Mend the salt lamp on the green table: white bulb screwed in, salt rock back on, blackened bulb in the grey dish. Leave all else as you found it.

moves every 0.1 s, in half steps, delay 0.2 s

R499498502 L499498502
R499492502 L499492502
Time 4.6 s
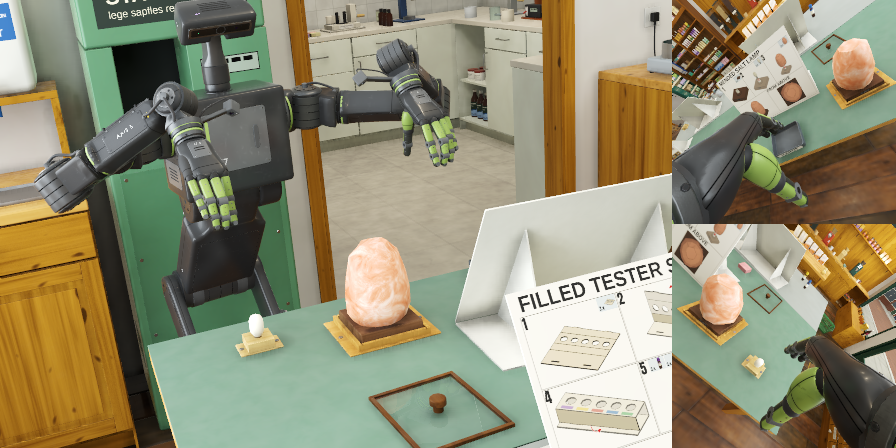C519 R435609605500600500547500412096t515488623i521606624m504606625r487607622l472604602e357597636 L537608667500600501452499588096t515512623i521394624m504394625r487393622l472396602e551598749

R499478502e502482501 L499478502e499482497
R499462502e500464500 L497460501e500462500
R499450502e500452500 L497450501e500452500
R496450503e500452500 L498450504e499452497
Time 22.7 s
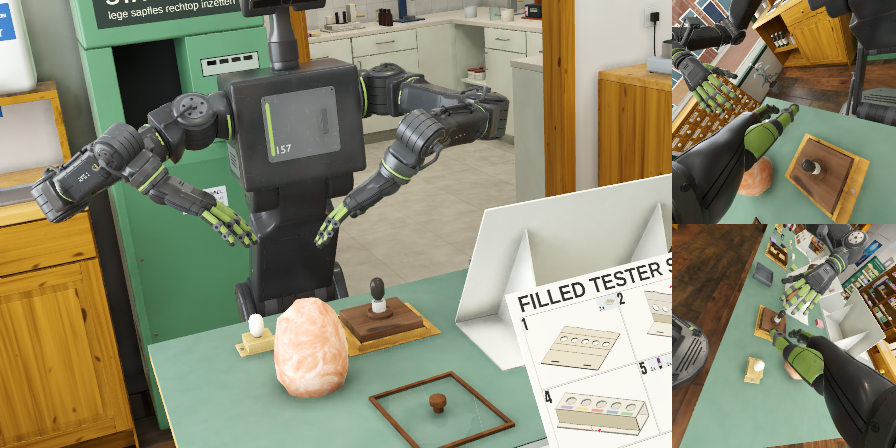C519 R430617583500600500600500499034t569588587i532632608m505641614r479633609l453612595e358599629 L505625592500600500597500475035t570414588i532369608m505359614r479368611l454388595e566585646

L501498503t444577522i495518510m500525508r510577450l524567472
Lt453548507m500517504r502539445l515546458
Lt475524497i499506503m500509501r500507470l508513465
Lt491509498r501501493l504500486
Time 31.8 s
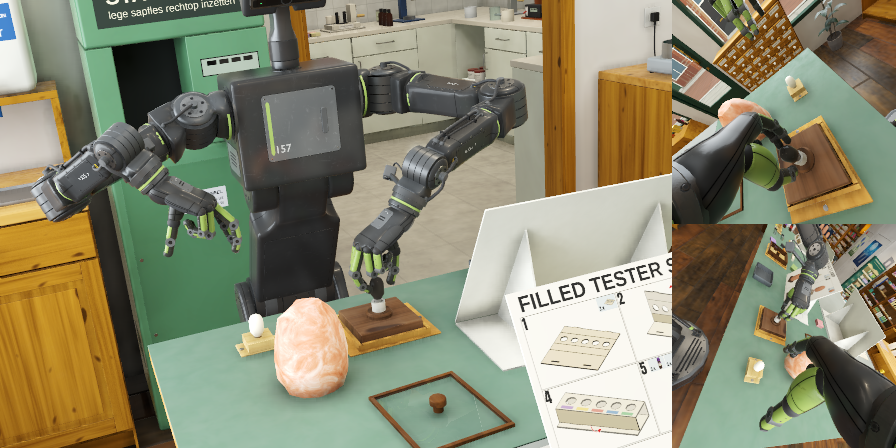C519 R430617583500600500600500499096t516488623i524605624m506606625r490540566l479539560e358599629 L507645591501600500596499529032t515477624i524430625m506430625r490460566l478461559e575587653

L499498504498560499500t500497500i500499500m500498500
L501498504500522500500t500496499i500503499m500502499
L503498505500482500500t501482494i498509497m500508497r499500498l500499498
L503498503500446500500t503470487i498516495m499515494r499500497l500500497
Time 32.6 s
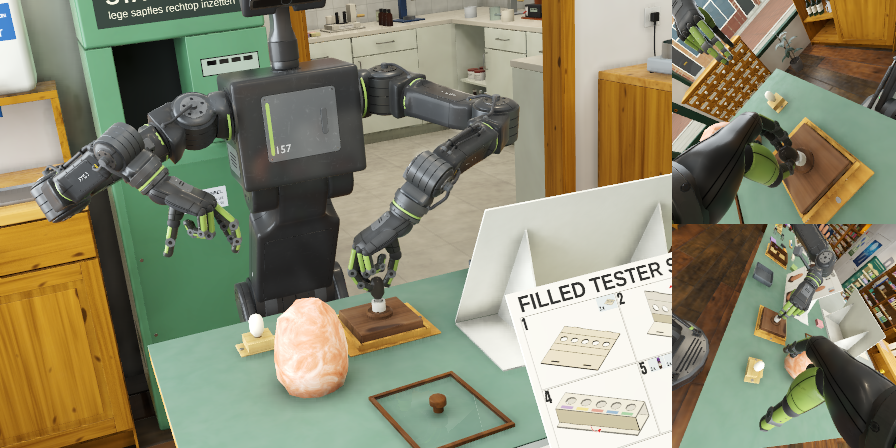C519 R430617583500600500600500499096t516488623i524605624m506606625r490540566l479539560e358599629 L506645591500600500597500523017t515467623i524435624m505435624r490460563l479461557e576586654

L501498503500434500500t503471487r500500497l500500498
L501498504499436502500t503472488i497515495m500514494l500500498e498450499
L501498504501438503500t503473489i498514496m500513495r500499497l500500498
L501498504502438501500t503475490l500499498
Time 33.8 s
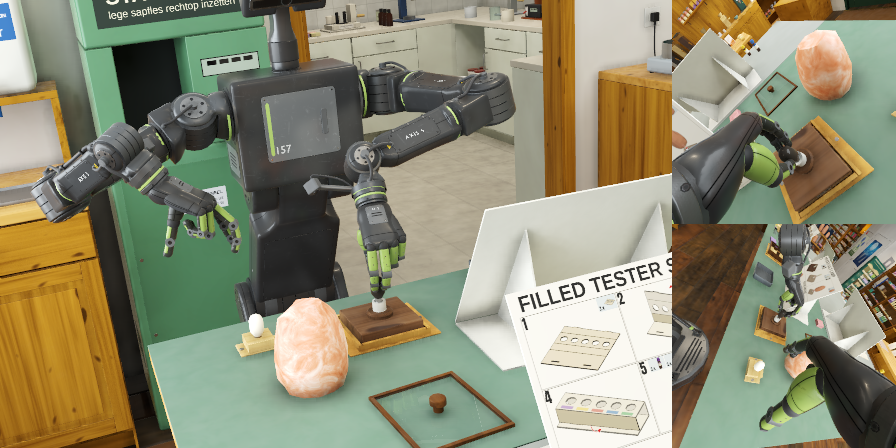C519 R430617583500600500600500499096t516488623i524605624m506606625r490540566l479539560e358599629 L506644591499600500461500592018t515468623i523436625m506436624r490458556l478458551e563579644

L501498503502388501500e412500460
Re500498500 L503498503500394500500t503475490e417480470
L503498503500406500500t502482494i499509497m500508497
L504498501500428500500t500495498i500503499m500502499
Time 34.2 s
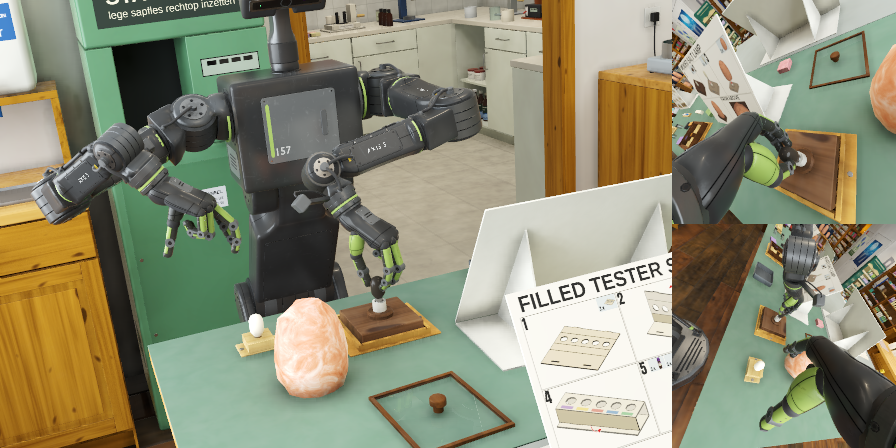C519 R430617583500600500600500499096t516488623i524605624m506606625r490540566l479539560e358600628 L505644591500600500406500533018t516469623i523436625m506436624r490457556l478458551e545580636

L503500503500450500500t500501500i500499500m500499500
L503498503500474500500t500503500i500496500m500496500
Lt500505500i500494500m500494500
Lt500506500i500494500m500494500r500501502l500501501
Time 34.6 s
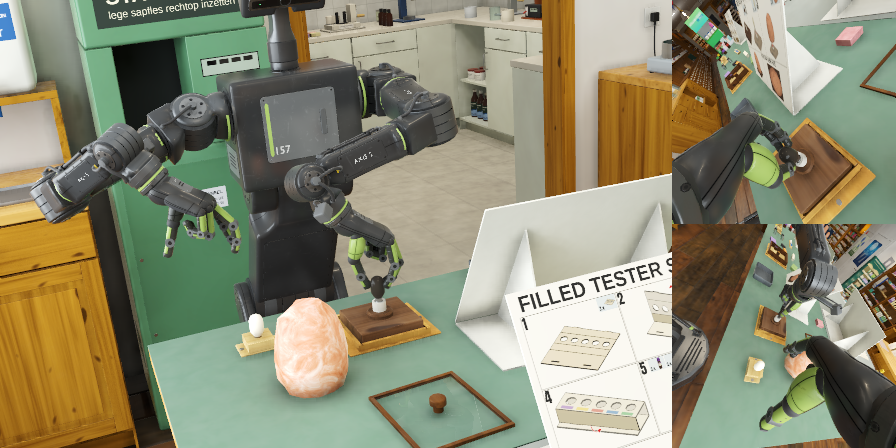C519 R430617583500600500600500499096t516488623i524605624m506606625r490540566l479539560e358599629 L506644591500600500401500485021t515471624i524435625m506435624r490457556l478458551e538583634

Lt500506501i500497501m500497501r500502506l501502505
L501498503498504499500t500503501r500502504l501501504
L501498503498520499500r500502506l501502504
L499498502500542500500r500501505l501502503e516474503
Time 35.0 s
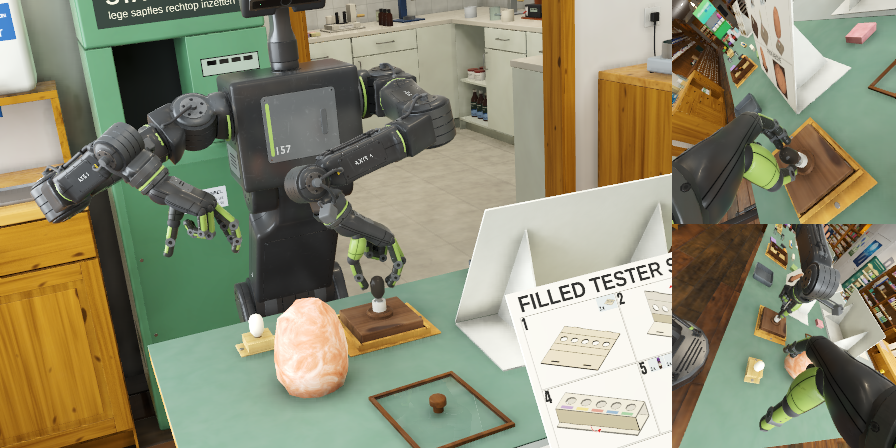C519 R430617583500600500600500499096t516488623i524605624m506606625r490540566l479539560e358599629 L506644591500600500401500484034t515478624i524429625m506429625r490459560l478460554e538583634

L501498503500568500500e525452506
L503496505500588500500i500499500l500500502
L503496505500602500500r500500501
L503500505500608500500r500500501
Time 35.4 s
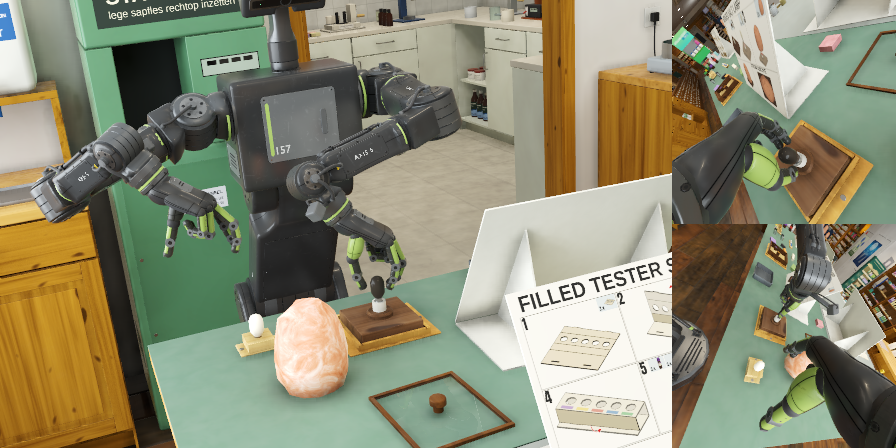C519 R430617583500600500600500499096t516488623i524605624m506606625r490540566l479539560e358598629 L506644591500600500402500522034t515478625i524429626m506429625r490460565l479462558e545575636

L503498505500610500500l500499501
L503498505500612500500m500499500e580482546
L501498504500612500500
L501496504499608502500e573490555
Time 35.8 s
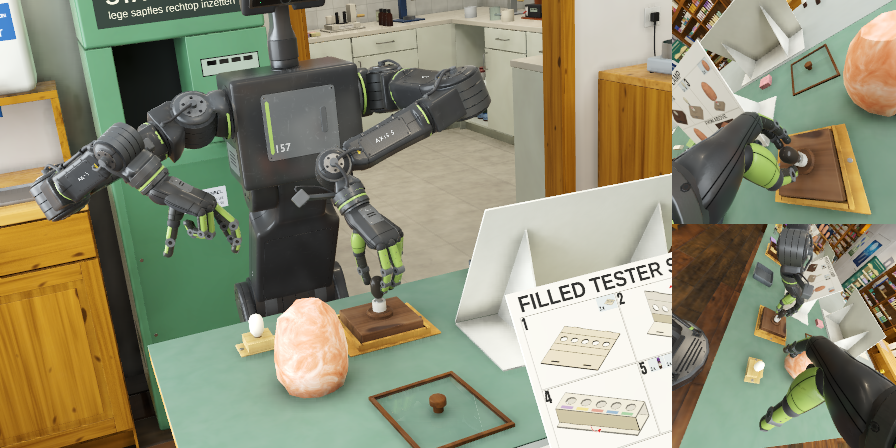C519 R430617583500600500600500499096t516488623i524605624m506606625r490540566l479539560e358599629 L506644592500600500449500586035t515478625i524428626m506429625r490460566l478461559e562570644

L504496501499600502500
L504496501502590501500e535478534
L504498501500578500500
L503496499499564502500
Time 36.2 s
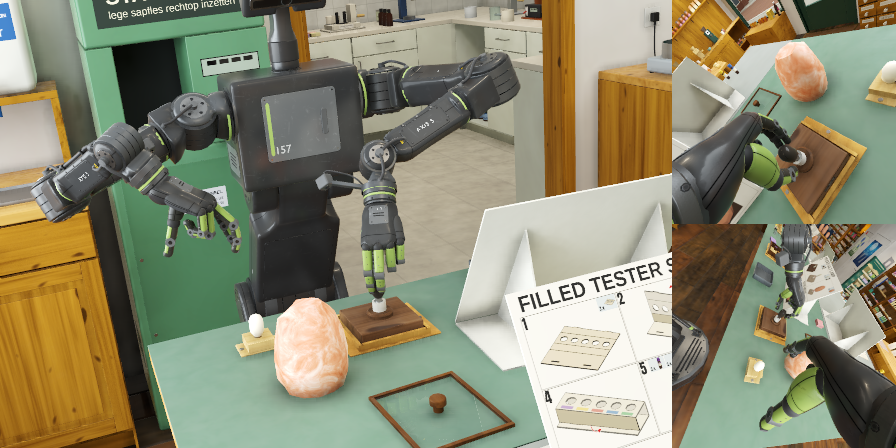C519 R430617583500600500600500499096t516488623i524605624m506606625r490540566l479539560e358599629 L506645592501600500524499597035t515478625i524428626m506428625r490460566l478461559e574567653

L503496499499554502500
L503496499497550501500
L503498499498552499500e512548502
L502498501500558500500e516582503
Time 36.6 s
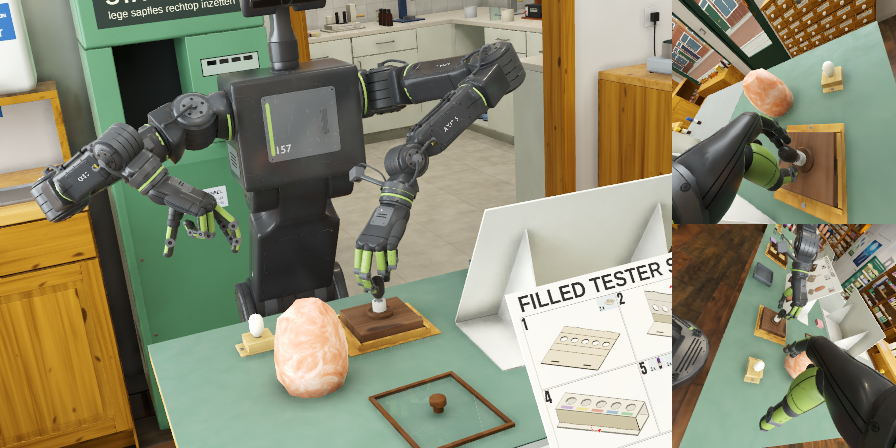C519 R430617583500600500600500499096t516488623i524605624m506606625r490540566l479539560e358599629 L506644592500600501566499575035t515478625i524428626m506428625r490460566l478461559e575565655

Re503504499 L501498503500564500500e507598498
L501498503500568500500t500495500i500505500m500504500e490588491
L502500501500578500500t500494500i500506500m500511500
L499500502500586500500t500494500i500506500
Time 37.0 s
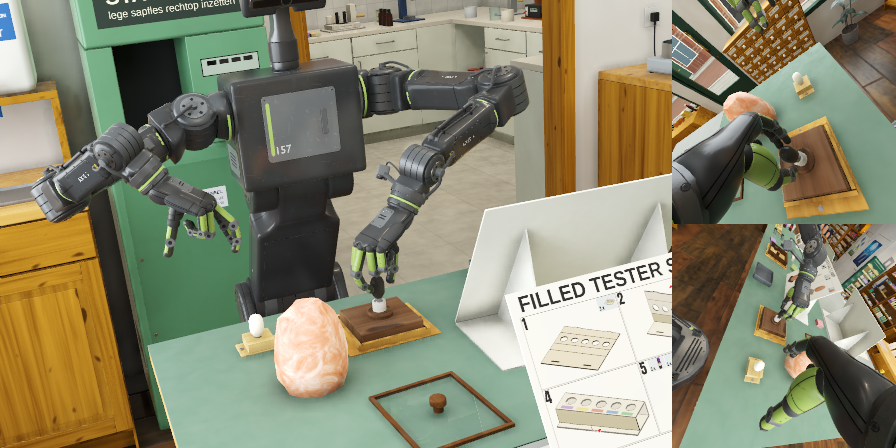C519 R430617583500600500600500499096t516488623i524605624m506606625r490540566l479539560e358599629 L506644591501600500591499540035t515478625i524428626m506428625r490460566l478461559e576583654

L499498502497578501500t500495500i500507500m500502500
L501498503498558499500t500495499i500502499m500498499
L503498505500518500500t500498499i500503499m500503499
L503498505500478500500t501491497i499507498m500508498r500500498l501500499
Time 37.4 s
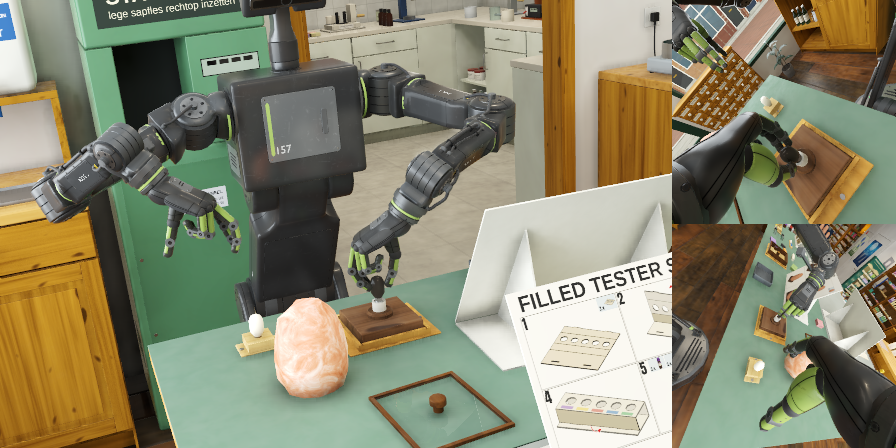C519 R430617583500600500600500499096t516488623i524605624m506606625r490540566l479539560e358599629 L506644591499600500599501485021t515471625i524435626m506436626r490460566l478461559e567589647

L505498504498442499500t501488497i499508498m500509498r500500497l501500497e541488530
L505498504499420497500t502485496i498509498m500509497
L503496505500418500500t503483495i498510497m500509496r500500497l501499497e544454535
Re503500497 L501498504499426502500t503482494m500510496r500500497e525428520
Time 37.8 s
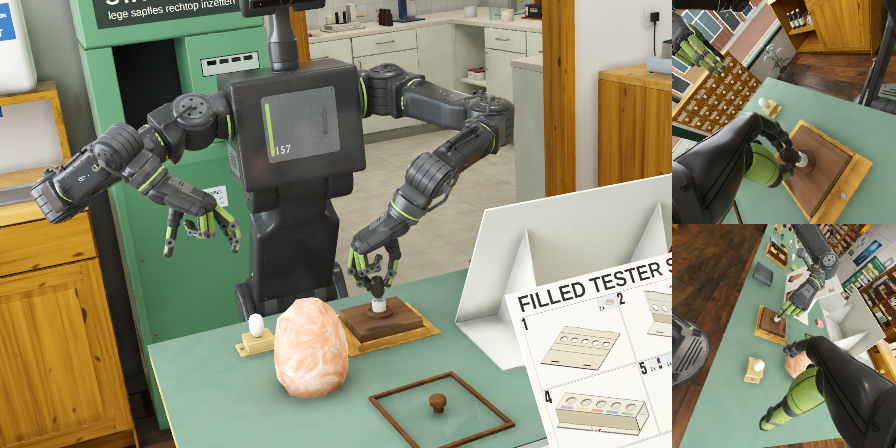C519 R430617583500600500600500499096t516488623i524605624m506606625r490540566l479539560e358599629 L506644591500600500600500507019t514470624i524436626m506437626r490460564l479461557e574587652

L503498503500434500500t503481494i498511497m499511496l501499498e508408509
L503498505500438500500t503479493i498512496m499512495r500500497l500500498e490406499
L503498505500442500500t503480493m499511495l500500498e486430498
L502498507500446500500t503481493i499511496r500499497l500500498
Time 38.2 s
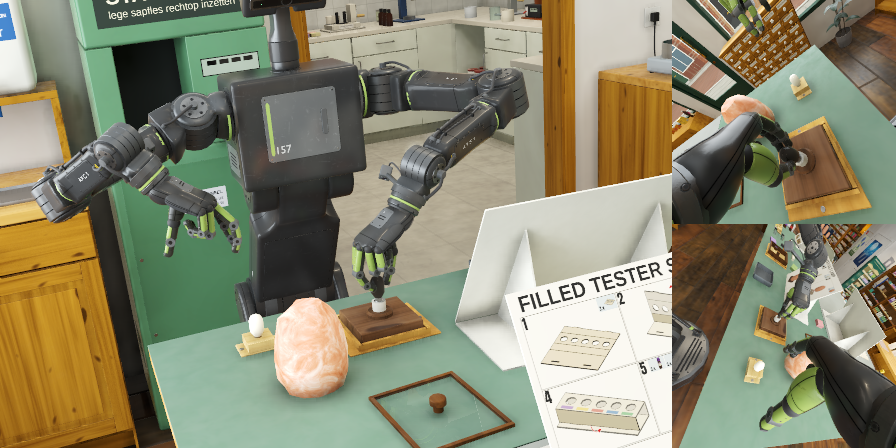C519 R430617583500600500600500499096t516488623i524605624m506606625r490540566l479539560e358599629 L506644591501600500582499557018t515470624i524436626m506438625r490460561l479460555e576570655

L502498507500448500500t502481494m500510496l500499498
L500498506500446500500t502482494r500499498
L500498506500432500500
L501498504500420500500
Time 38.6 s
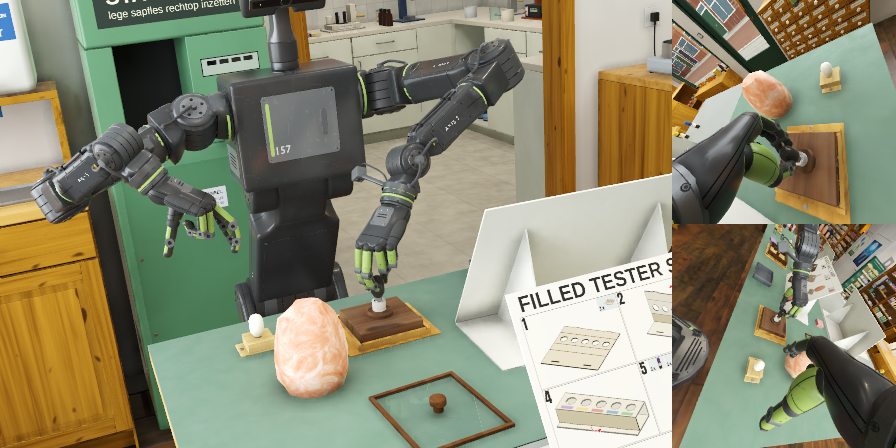C519 R430617583500600500600500499096t516488623i524605624m506606625r490540566l479539560e358599629 L506644591500600500553499585018t515469624i524436625m506438625r490459558l478459552e574563654

L499498504500410500500r500499499l500499499
L499498504500398500500e444514453
L499498502500390500500
L497498501501388498500r499499499e413518443
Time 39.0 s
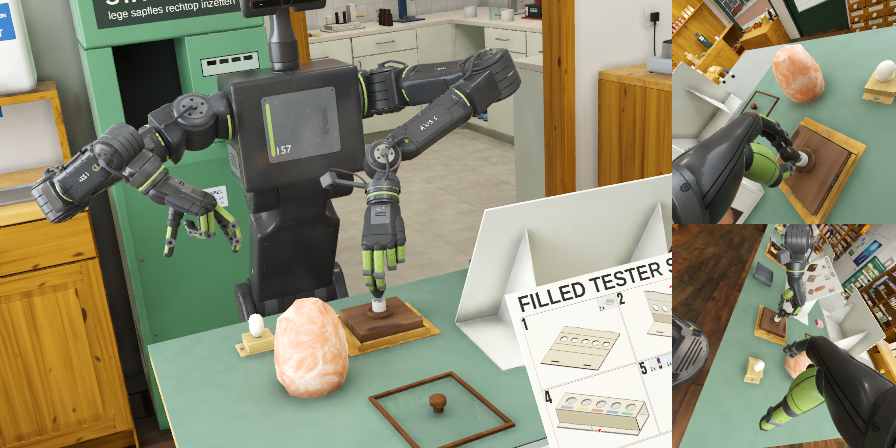C519 R430617583500600500600500499096t516488623i524605624m506606625r490540566l479539560e358599629 L506644592499600501494499600018t515469624i525436625m506438625r490458557l478458551e567568648

L499498502501386498500
L500498500501386498500e417524459
L502498501500390500500t502489497i499506499m500506498
L499496502500398500500t500499500i500501500m500501500
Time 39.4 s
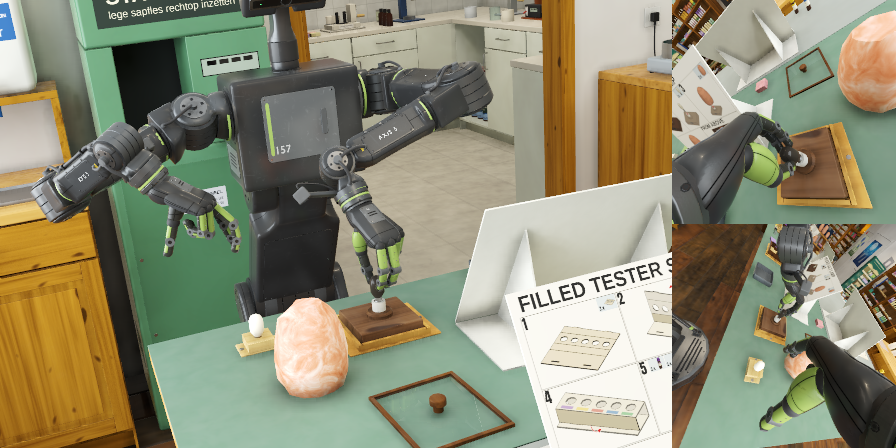C519 R430617583500600500600500499096t516488623i524605624m506606625r490540566l479539560e358599629 L506644591500600500422500563018t515470624i525437625m506438625r490458556l478458551e550572638

L499496502500412500500t500501500i500497500m500498500e447546481
L501498503500432500500t500503500i500496500m500496500
L501500503502466501500t501506500i500492500m500491500r500501502l500501501
L501498504502506501500t502506500i500494500m500492500r500501504l500501503
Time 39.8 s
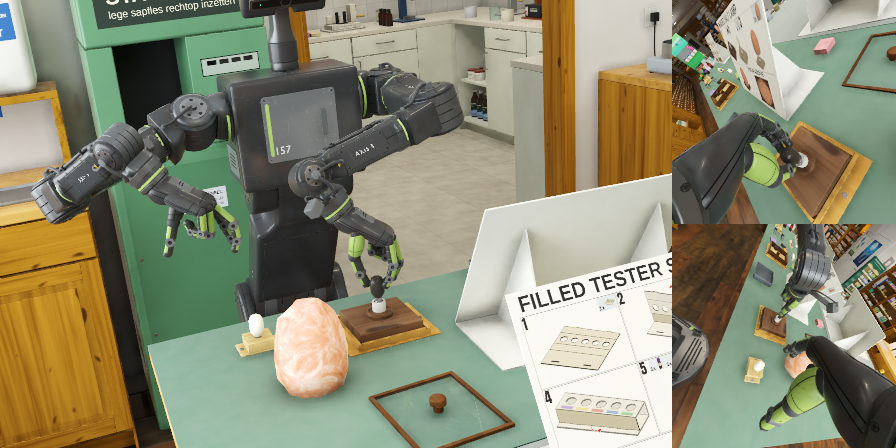C519 R430617583500600500600500499096t516488623i524605624m506606625r490540566l479539560e358600628 L506644591500600500400500497022t514472624i525435625m506436626r489457556l478458551e539580634

L501498504500544500500t501504500i499497500r501503505l500501504
L503498505498574499500m500499500r500501506l501502506e537472510
L503498505500594500500r500500504
L503496505500604500500r500499503l500500502
